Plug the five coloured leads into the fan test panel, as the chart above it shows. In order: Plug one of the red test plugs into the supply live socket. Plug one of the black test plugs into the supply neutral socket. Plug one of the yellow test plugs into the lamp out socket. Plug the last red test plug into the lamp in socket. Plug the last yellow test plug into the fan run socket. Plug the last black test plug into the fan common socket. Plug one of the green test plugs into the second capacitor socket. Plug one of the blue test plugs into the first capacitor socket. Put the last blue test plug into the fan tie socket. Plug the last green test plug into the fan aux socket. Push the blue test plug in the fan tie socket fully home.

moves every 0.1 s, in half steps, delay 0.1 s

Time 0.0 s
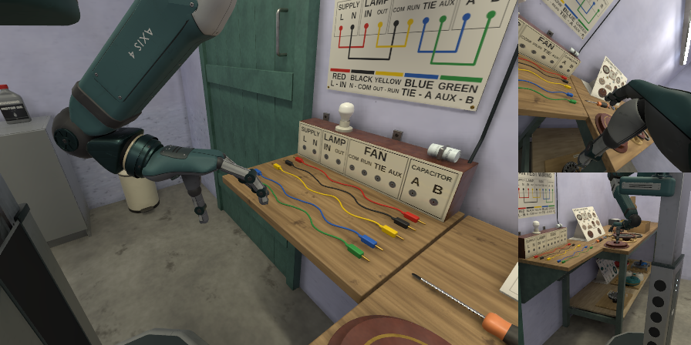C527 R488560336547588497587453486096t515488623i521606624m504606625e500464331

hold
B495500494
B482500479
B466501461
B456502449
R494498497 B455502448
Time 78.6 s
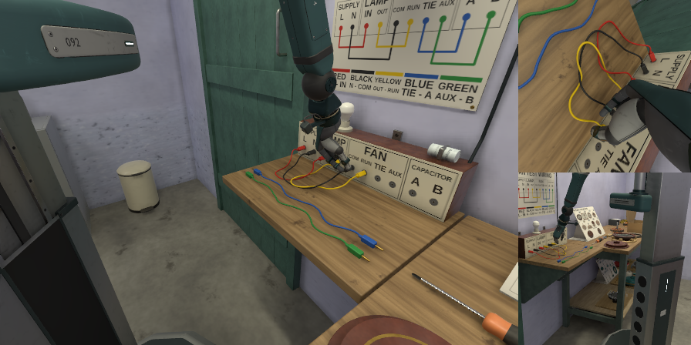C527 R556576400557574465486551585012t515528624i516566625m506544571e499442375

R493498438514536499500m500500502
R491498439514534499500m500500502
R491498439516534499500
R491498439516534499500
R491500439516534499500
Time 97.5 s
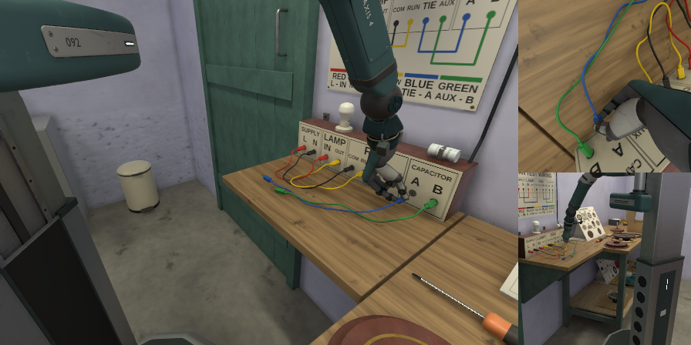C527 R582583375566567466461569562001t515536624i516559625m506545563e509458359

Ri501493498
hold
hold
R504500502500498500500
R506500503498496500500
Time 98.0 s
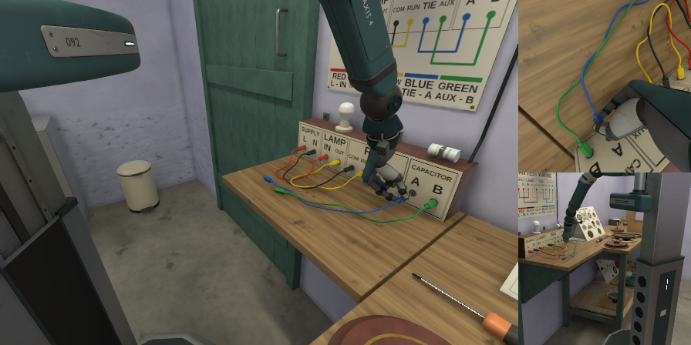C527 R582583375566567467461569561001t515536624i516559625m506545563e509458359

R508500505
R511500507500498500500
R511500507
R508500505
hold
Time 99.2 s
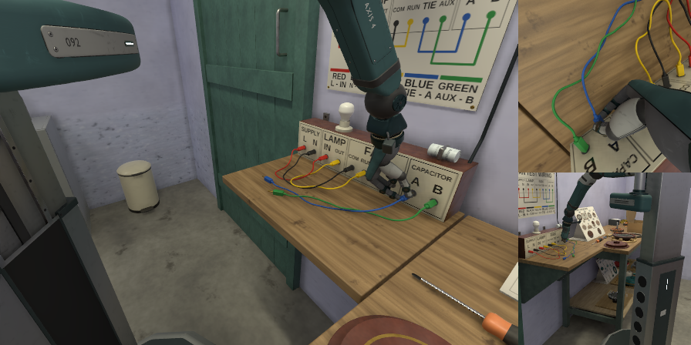C527 R585583377567567468460569560001t515536624i516559625m506545563e509460360

R512498505t501514496i502485495
R513500507t502516495i503484494
R513500509t501519493i503480492
R515496507t502522491i504477490
R516494501t502525489i504474488m500500499
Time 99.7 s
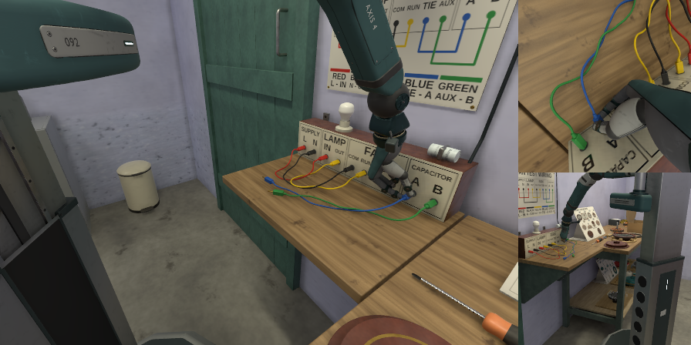C527 R587583378567567468460569560000t516537624i517559625m506545563e509462360

R516496505t502528487i505471486
R515500511t503530485i507467483
R517496509t502532484i506466481
R518492502
R520496500
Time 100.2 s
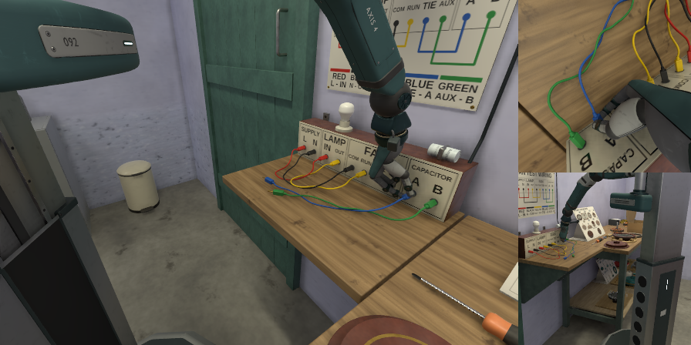C527 R587583378566568467459569560000t517538624i516559625m507545562e509464360

R518500500
R514500503
R510498505
hold
hold
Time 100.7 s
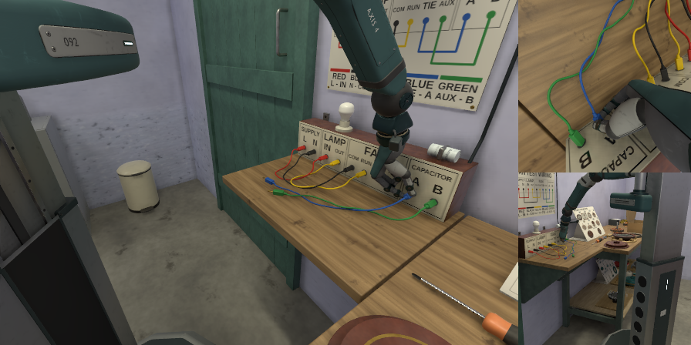C527 R588583379566567467459569560000t517538624i517559625m507545562e509465360

R508498501t501524489i504473487
R504500502t500508497i501490497
Rt500499500i500501500
R502498502t500497500i500503500
R489488507t500495500i500505500
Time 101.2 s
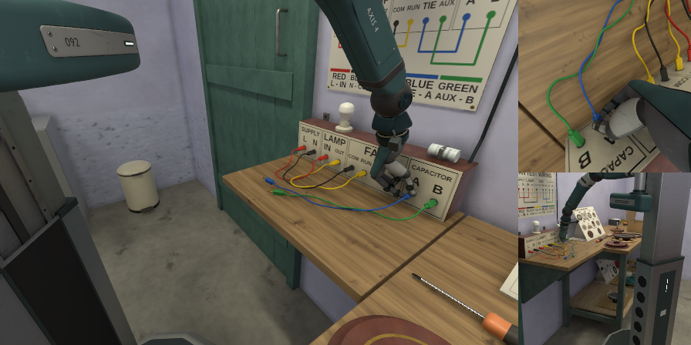C527 R588583379567567468460569560001t517537624i517561626m507545562e509464360

R471478513502502500500t499491500i499506499m500499505
R457472518506512499500t499493500m500499506
R452478522512524499500t499496501i499501500m500501507
R454486524514530499500t499499500m500500506
R456490522516534501500m500500502
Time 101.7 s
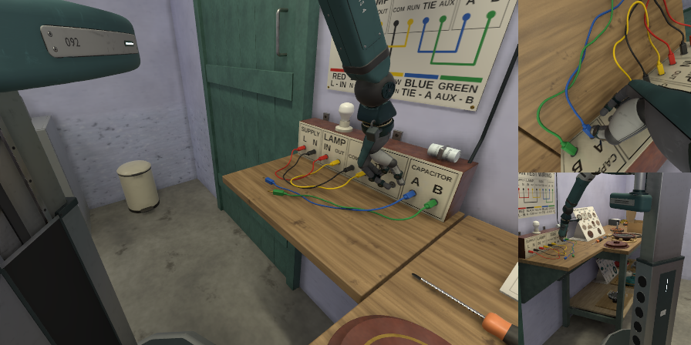C527 R579578383564568464468565568013t516528624i516567625m507544569e507454363

R456492522516534501500t499500500m500500502
R456494522516534501500m500500502
R456494522518534502500
R456496522518534502500m500500502
R456496522518534502500m500500502
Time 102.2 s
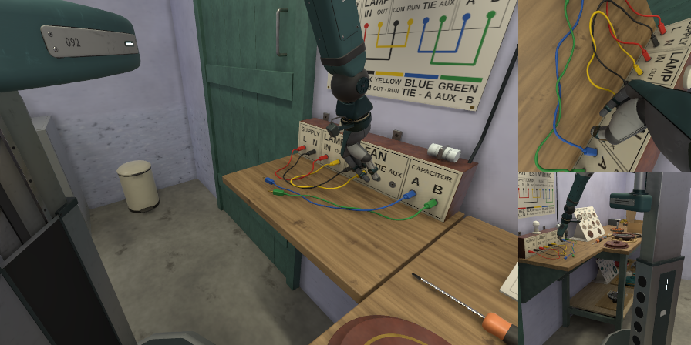C527 R567576388551575458492553584012t515528624i516566626m507544573e504446367

R454496520518534502500
R454496522518534502500
R454498522520532502500
R454498522520532504500
R452498520520532504500
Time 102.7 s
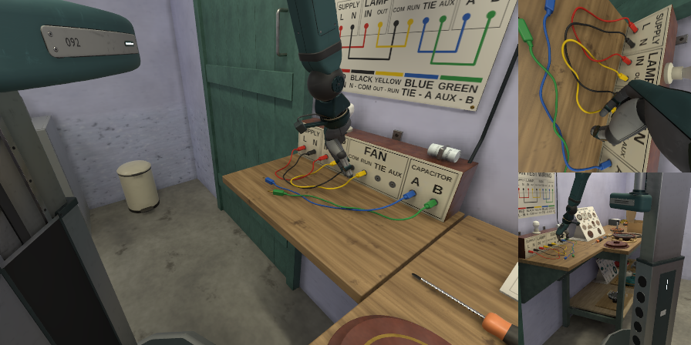C527 R555576394536584458518538591012t515528624i516566626m507544574e501440370

R452498520520532504500
R452498520521532506500
R452500520521532506500
R454500520521530506500
R454498520523530506500
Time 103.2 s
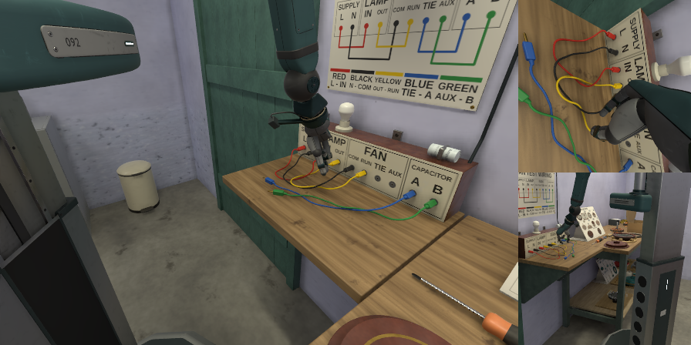C527 R542576399520592467543522588012t515528624i516566626m507544574e497437374

R452498520523532506500
R452500520523530508500
R453502518523530508500
R455502518523530508500
R453502518523528510500
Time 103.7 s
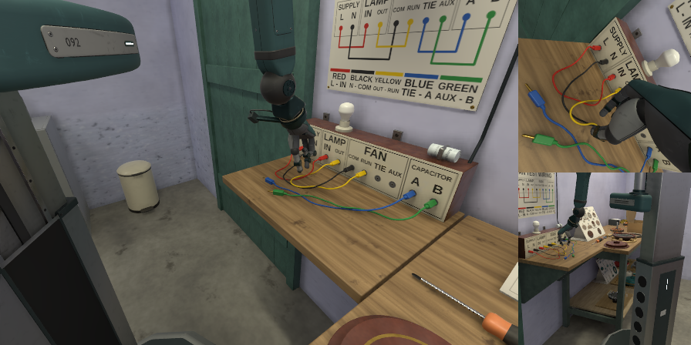C527 R529576405507598483565508575012t515528624i516566626m507544574e494435378

R453504518523528510500
R453506516523528510500
R455506516525528510500
R455506516525528512500
R457506516523526512500
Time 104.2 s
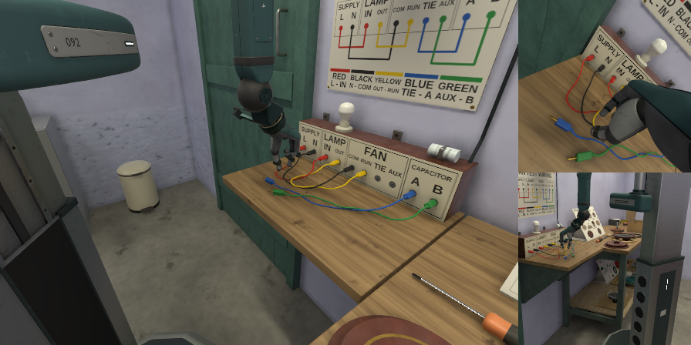C527 R516577410496600505582500557012t515528624i516566626m507544574e491436382

R461510513521524512500
R471520511517516509500
R482524506510510505500
R492516503
hold
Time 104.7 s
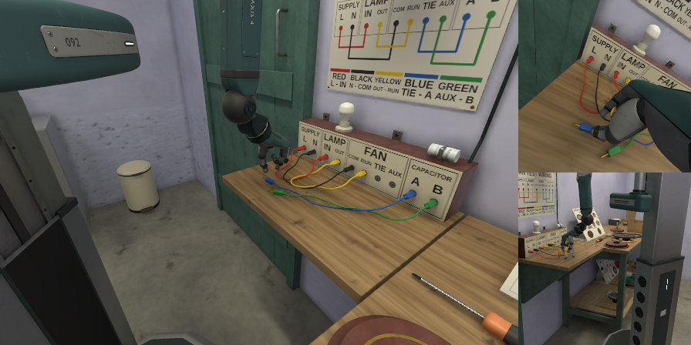C527 R509581413490597521590500543012t515528624i516566626m507544574e490442387

hold
hold
R500516502
R500532502
R500536500
R500532500
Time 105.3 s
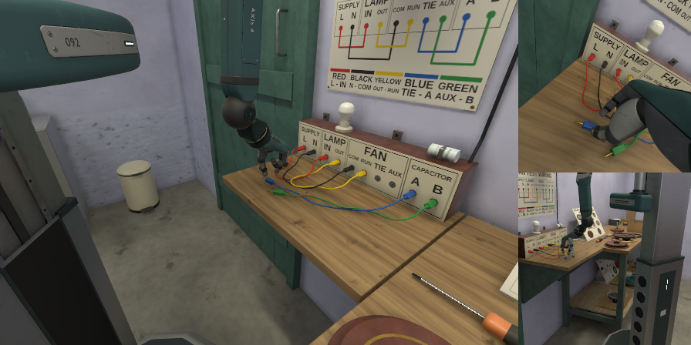C527 R509584414490597521590500543012t515528624i516566626m507544574e490446388

R500528500
R498524500
R500514500
hold
hold
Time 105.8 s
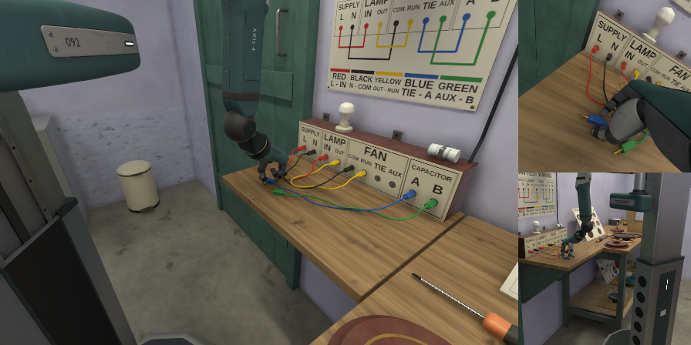C527 R508591414490597521590500543012t515528624i516566626m507544574e491452389

Rt500505500i500495500
hold
Rt500505500i500495500
Rt499505500i500494500
Rt499505500i500494500
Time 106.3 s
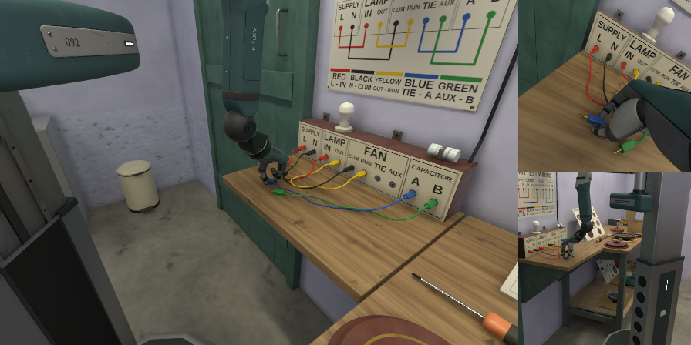C527 R508591414490597521590500543006t516532625i516561626m507544574e491452389

Rt500506500i501494500
Rt500505498i501495498
Rt501511496i502489496m500500497
Rt501517493i503484493
Rt501518493i503484493m500500497
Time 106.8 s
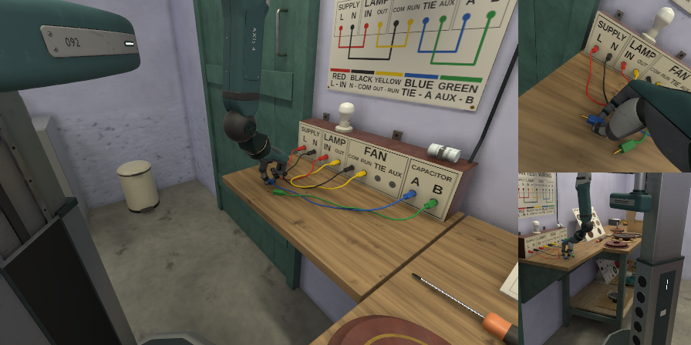C527 R508591414490597521590500543002t516534625i516557626m507544573e491452389

Rt501512496i502489496m500500497
Rt500507498i500493498m500500497
R500496500m500500497
R502480498m500500497
R504464498500502502500m500500497
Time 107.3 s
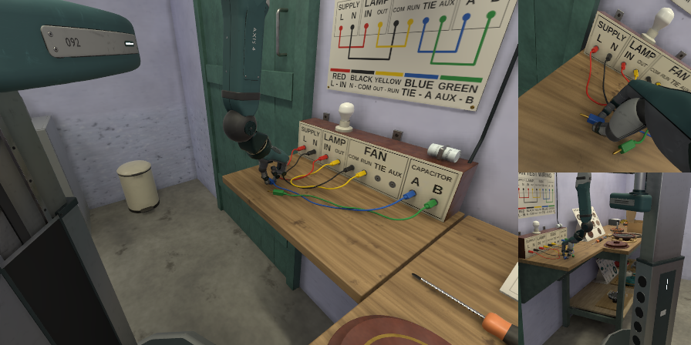C527 R509590414490597521590500543002t516534624i516558626m507544569e491452389

R513456493501512508500
R527458488503520514500m500500497
R537464483503528516500
R542472480504530518500
R544478478502532520500m500501498
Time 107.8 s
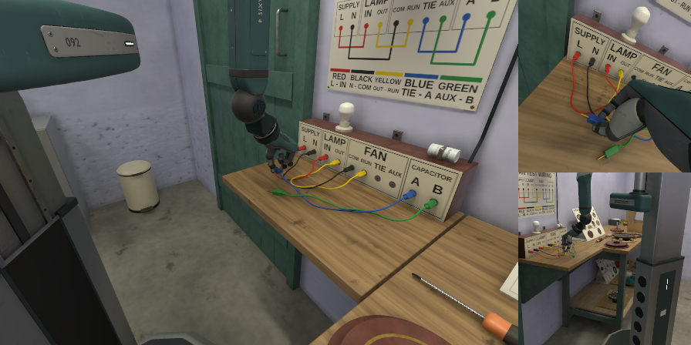C527 R514580411484596525596508528002t516534624i516558626m507544565e492441384

R546482478504534520500
R548486476504534518500
R548490474504534518500
R550492474504532518500
R550494474502532518500
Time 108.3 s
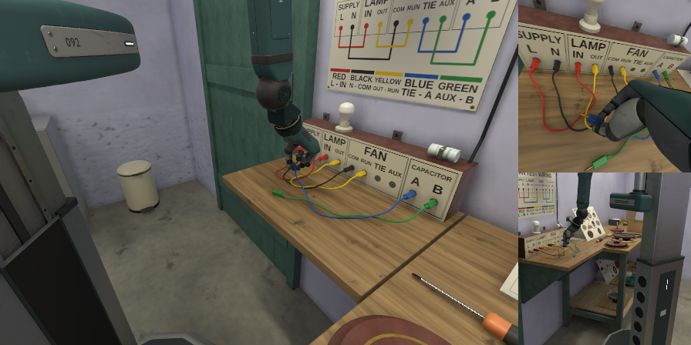C527 R526576406477591534597525498003t516534624i516558626m507545563e495436377

R550496474503534516500
R552498473503534516500
R552500471501534516500
R552502471501534516500
R552502471503534516500
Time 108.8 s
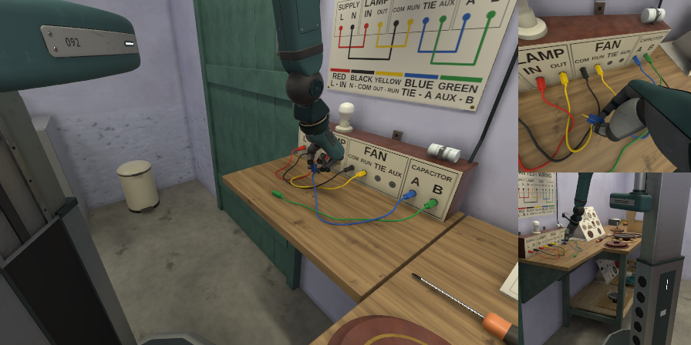C527 R539576400476586544587540470002t516534624i516558626m507545563e500436370

R552502471503534516500t501508498i502491497
R552504473501534516500t501507498
R550506474501534516500t501508498
R550506474501534514500t500510497i501489496
R548508474501536514500t501512496i502488495
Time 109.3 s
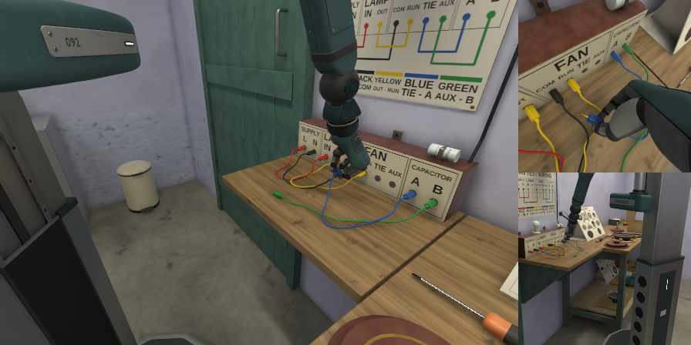C527 R552577394479582553567552446003t516534624i517557626m507545563e504440364

R548510476501536514500t501513496i502486495
R546514478499532514500t501515495i502485494
R543518488499528512500t501517494i502484493
R540520499499522510500
R533520509499516506500
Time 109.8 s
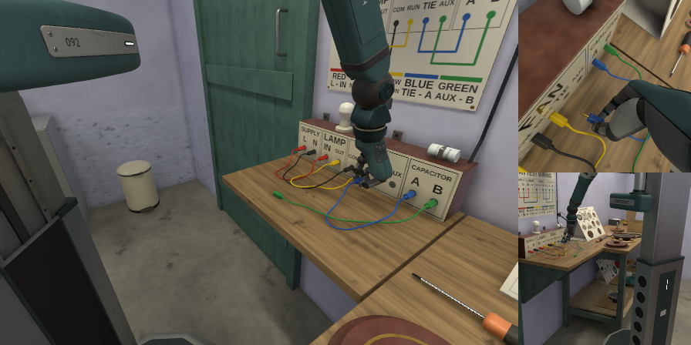C527 R564580390485580558541559430002t516534624i516557625m507545563e508449360

R527518512500510504500i503484494
R515510509
R504504504500502500500t501514496i503486495
R500500500t501512497i502487496
Rt500506498i500492497
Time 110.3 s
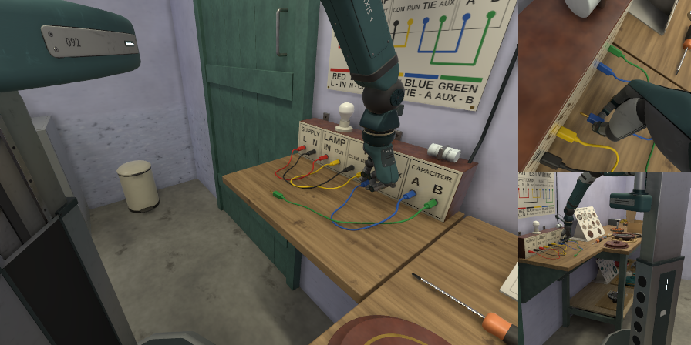C527 R569583392486580559535560428002t516535624i517557625m507545563e509458361

R502498500i500492497
R508498503500504502500t500507498
R515498509498508504500i501493498
R515500511
R513500509500502502500
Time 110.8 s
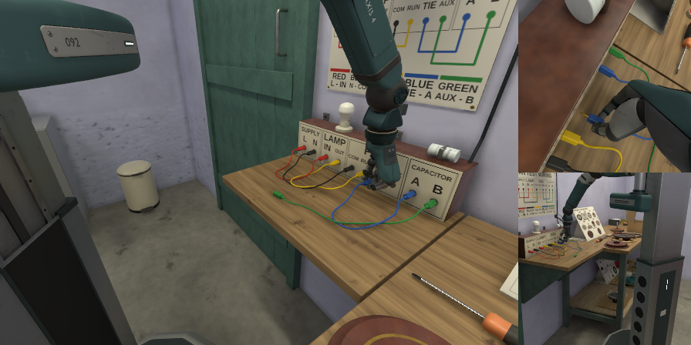C527 R571583393487579559531560426003t516534624i516557625m507545563e509459361

R511500507
R508500505
hold
hold
hold
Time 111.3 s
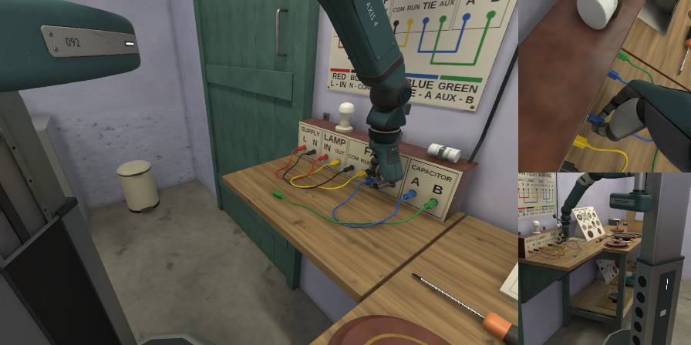C527 R573583394487579559531560426003t516534624i516558626m507545563e509462361

R504498504t501512496i502488495m500500501
R509498509t501516495i503484494
R513500509
R515500507t503519493i504480492m500500499
R511498511t505522491i504477489
